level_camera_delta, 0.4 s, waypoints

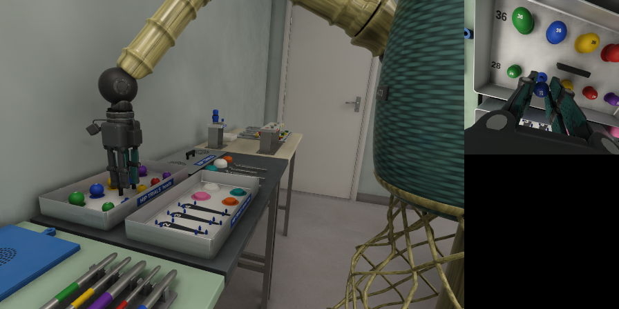R -268 243 652, 1 100 0, 33 0 94, 25. Base. Camera 320, 1 25 97, 100 -4 0

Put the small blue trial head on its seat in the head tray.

R500525500499501500498 B500500500
